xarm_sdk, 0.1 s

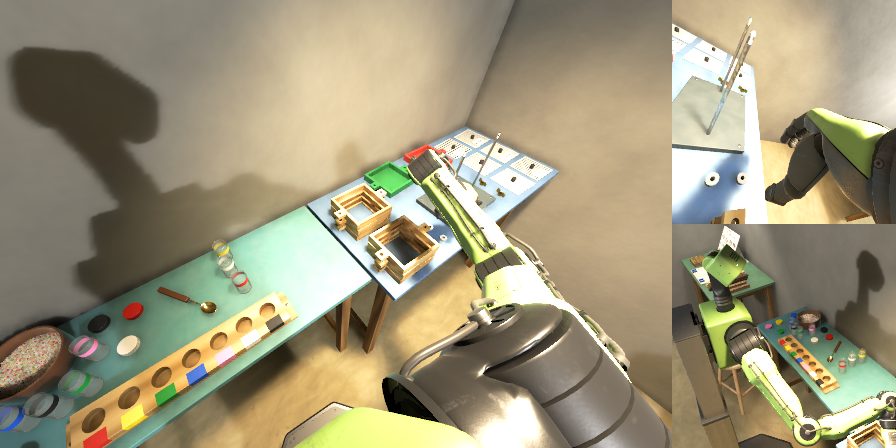R 397 -598 153, -9 -14 -99, -39 -91 16, 69, tips 15 5 124, 23 89 126, 6 90 125, -10 40 66. Base. Head -30 49. Camera 117 -39 702, 57 -33 -75, -50 -87 0
arm.set_servo_cartesian([397.3, -598.3, 153.3, 170.8, 1.6, -23.4])
arm.set_gripper_position(614)
arm.move_thumb(15.3, 4.8, 124.3)
arm.move_index(23.5, 88.7, 125.6)
arm.move_middle(6.2, 89.6, 125.3)
arm.move_ring(-10.0, 40.3, 65.9)
base.move(0.0, 0.0, 0.0)
head.move(-30.1, 49.0)

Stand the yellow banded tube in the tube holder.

arm.set_servo_cartesian([394.1, -592.4, 153.1, 169.8, 1.7, -20.4])
arm.set_gripper_position(556)
arm.move_thumb(15.3, 5.8, 124.3)
arm.move_index(23.5, 87.7, 125.6)
arm.move_middle(6.2, 87.6, 125.3)
arm.move_ring(-10.0, 40.2, 66.9)
head.move(-30.0, 49.0)
